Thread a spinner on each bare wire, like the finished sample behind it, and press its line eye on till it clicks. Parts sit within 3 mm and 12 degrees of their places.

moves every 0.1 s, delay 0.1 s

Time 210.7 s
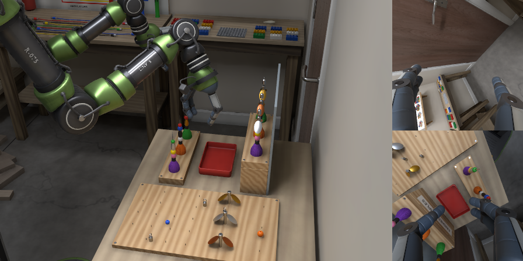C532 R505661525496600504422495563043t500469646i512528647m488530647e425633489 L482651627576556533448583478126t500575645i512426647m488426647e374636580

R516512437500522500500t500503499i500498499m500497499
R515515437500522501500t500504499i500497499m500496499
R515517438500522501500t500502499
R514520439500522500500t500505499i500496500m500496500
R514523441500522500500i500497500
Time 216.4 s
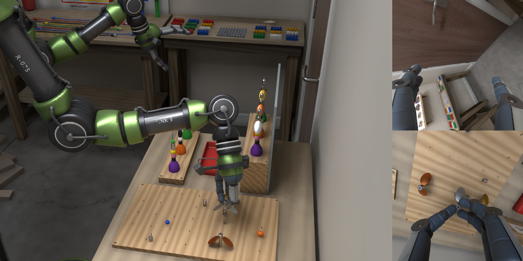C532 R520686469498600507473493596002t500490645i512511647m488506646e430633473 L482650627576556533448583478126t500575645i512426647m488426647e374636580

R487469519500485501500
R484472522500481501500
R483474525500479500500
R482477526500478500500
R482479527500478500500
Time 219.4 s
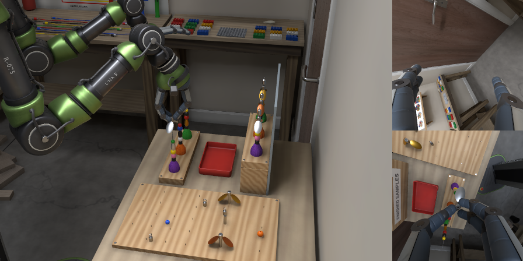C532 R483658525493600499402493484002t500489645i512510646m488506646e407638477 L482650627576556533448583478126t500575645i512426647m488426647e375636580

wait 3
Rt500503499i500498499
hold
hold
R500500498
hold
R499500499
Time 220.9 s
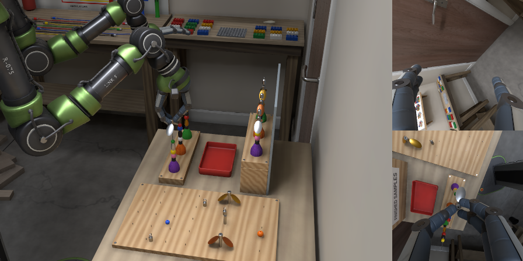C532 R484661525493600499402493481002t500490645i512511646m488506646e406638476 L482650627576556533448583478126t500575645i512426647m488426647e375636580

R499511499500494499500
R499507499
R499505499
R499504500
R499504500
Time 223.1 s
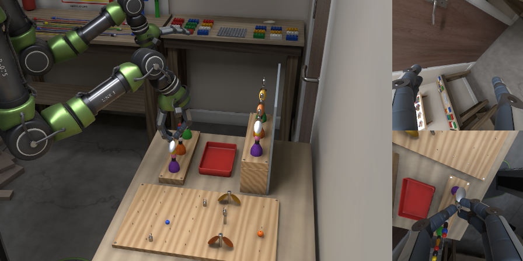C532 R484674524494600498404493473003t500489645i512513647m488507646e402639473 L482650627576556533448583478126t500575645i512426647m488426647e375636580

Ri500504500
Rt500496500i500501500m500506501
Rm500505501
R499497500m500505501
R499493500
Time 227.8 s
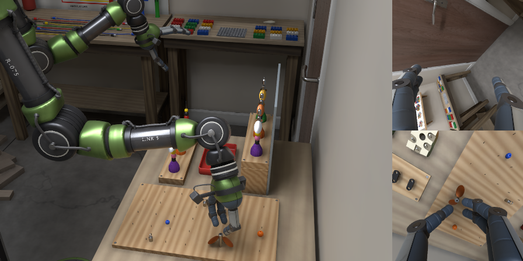C532 R516689449497600506455493589016t500483645i512516646m488516647e424635467 L482650627576556533448583478126t500575645i512426647m488426647e375636580

R498513500
R498514500
R499513500
R499509500
R499505500
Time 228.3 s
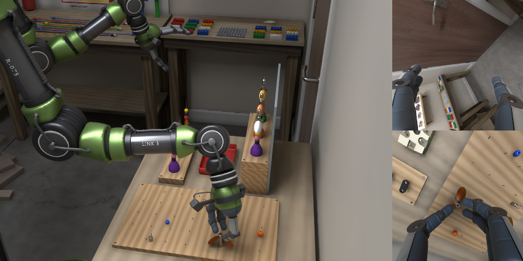C532 R516695449496600506455493589016t500483645i512516646m488516647e424635467 L482650627576556533448583478126t500575645i512426647m488426647e375636580

hold
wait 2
Rt500503500i500497500m500496500
Rt500504500i500496500m500495500
Ri500496500m500495500
Rt500504500i500496500m500495500
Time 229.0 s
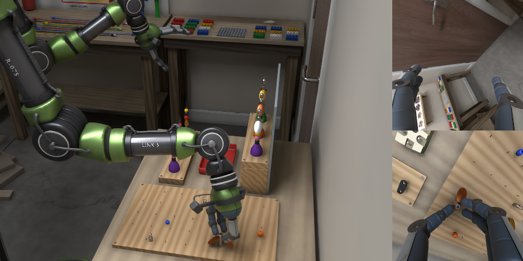C532 R516696449496600506455493589012t500485645i512515646m488513647e424635467 L482650627576556533448583478126t500575645i512426647m488426647e375636580

Rt500504500i500496500m500495500
Rt500504500i500496500m500495500
Rt500499500i500501500m500495500
Rt500502499i500498499m500499499
Rm500500499
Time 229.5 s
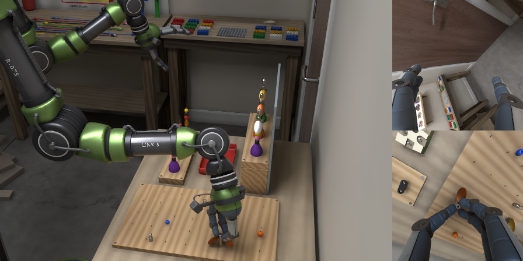C532 R516696449497600506455493589003t500489645i512512647m488506647e424635467 L482650627576556533448583478126t500575645i512426647m488426647e375636580

Rt500504499i500496499m500499499
hold
R499497500
R499496501
R499494500
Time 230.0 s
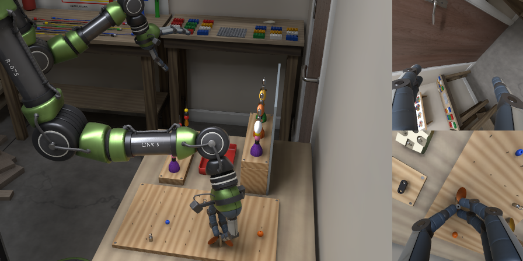C532 R516696449496600506455493589001t500490645i512511647m488505646e424635467 L482650627576556533448583478126t500575645i512426647m488426647e375636580

R499491500
R499483500
R498475502
R497466507
R495462514500499500500
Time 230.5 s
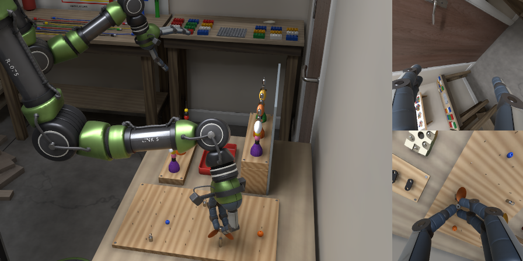C532 R516689449497600506455493589001t500490645i512511647m488505646e424635467 L482650627576556533448583478126t500575645i512426647m488426647e375636580

R492462524500497500500
R490466531500494500500
R489471537500488500500
R488475540500483500500
R487478542500479500500
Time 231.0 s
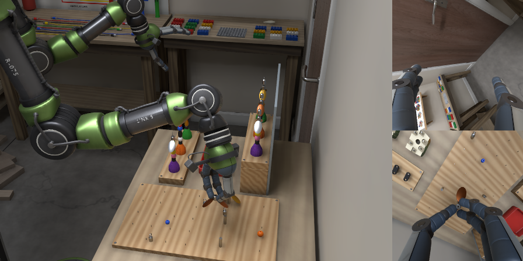C532 R513674462497600506446493584001t500490645i512511647m488505646e421636470 L482650627576556533448583478126t500575645i512426647m488426647e375636580

R487480543500478500500
R487482544501478500500
R486484544501478501500
R486486544501478501500
R487486545500478500500
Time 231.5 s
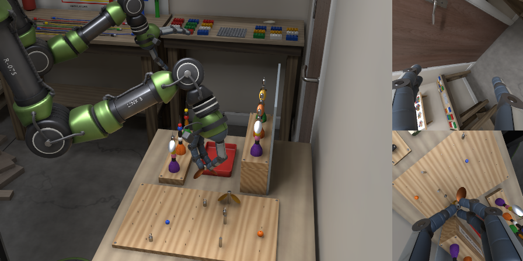C532 R507666481494600504421493561001t500490645i512511647m488505646e416637473 L482650627576556533448583478126t500575645i512426647m488426647e375636580

R487487545500479500500
R486488546500479500500
R486489546501479500500
R486490546501478500500
R486491546501478500500
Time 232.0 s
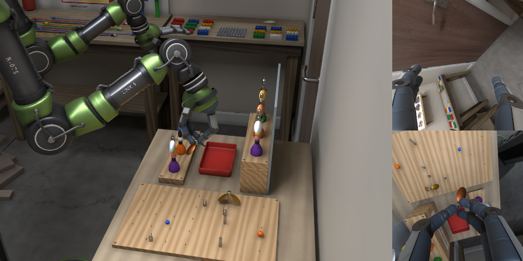C532 R501660502494600501405493532001t500490645i512511647m488505646e414637476 L482650627576556533448583478126t500575645i512426647m488426647e375636580

R486492546501478500500
R486492546501478500500
R487493546501479500500
R486494546500479500500
R486495546500479501500
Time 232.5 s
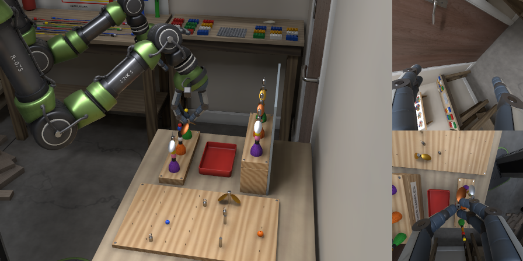C532 R495657523494600500400494498001t500490645i512511647m488505646e414637480 L482650627576556533448583478126t500575645i512426647m488426647e375636580

R486496545500478501500
R487497543501479500500
R488500537501483500500
R490502530501488500500
R493503521
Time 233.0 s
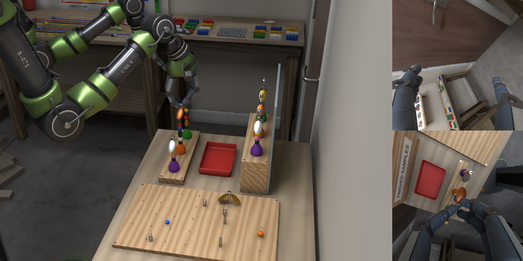C532 R489656542493600497406493467001t500490645i512511647m488505646e416635486 L482650627576556533448583478126t500575645i512426647m488426647e375636580

R495504514501497500500
R497504507
R498503503
R499503500
hold
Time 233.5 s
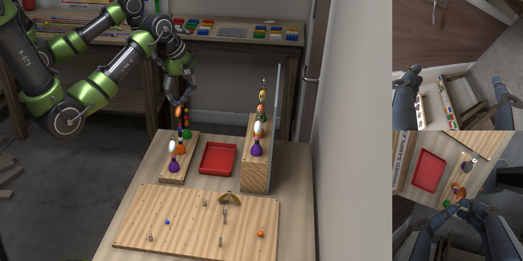C532 R488658548494600498407493464001t500490645i512511647m488505646e417635488 L482650627576556533448583478126t500575645i512426647m488426647e375636580

R499501499
hold
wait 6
R499499498
hold
hold
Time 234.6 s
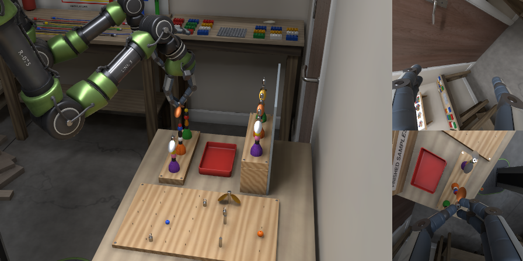C532 R488659547494600498407493464001t500490645i512511647m488505646e416635488 L482650627576556533448583478126t500575645i512426647m488426647e375636580

hold
R500508499
R500515499
R499518499
R499515499
R499511500
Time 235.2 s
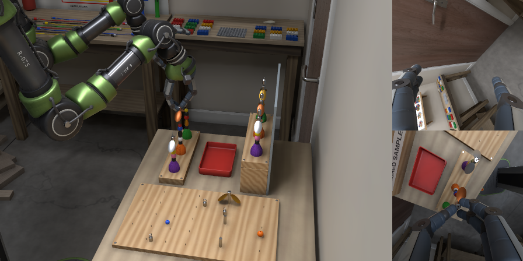C532 R488663547493600497407493464001t500490645i512511647m488505646e415636487 L482650627576556533448583478126t500575645i512426647m488426647e375636580

R499507500
R499505500
R499504499
R499504499
R499503499
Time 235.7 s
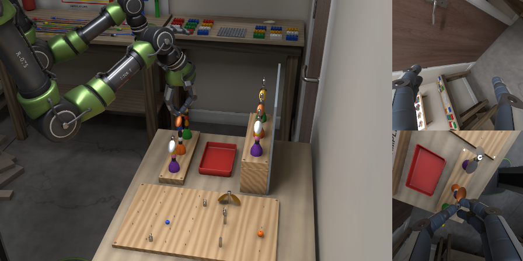C532 R488667547493600498407493464001t500490645i512511647m488505646e415636486 L482650627576556533448583478126t500575645i512426647m488426647e375636580

R499502499
hold
hold
hold
R499505499
R499512499
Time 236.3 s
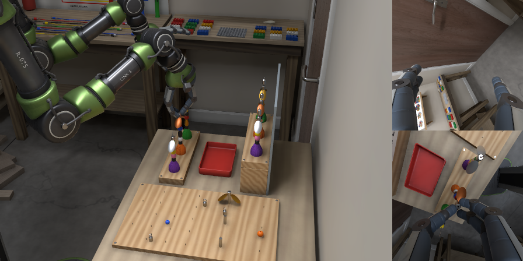C532 R488668547493600498407493464001t500490645i512511647m488505646e414636486 L482650627576556533448583478126t500575645i512426647m488426647e375636580

R499517499
R499516499
R500511500
hold
hold
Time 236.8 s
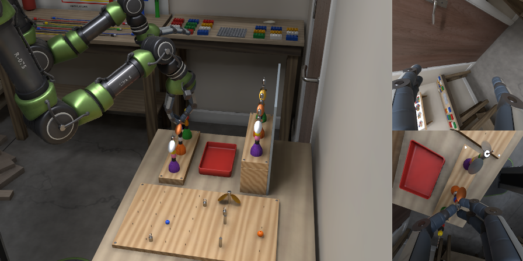C532 R488674547494600498407493464001t500490645i512511647m488505646e413636485 L482650627576556533448583478126t500575645i512426647m488426647e375636580

R499501499
hold
hold
Rt500500499i500498499m500503500
Rt500496500i500502500m500508501
Rt500493501i500504500m500510501
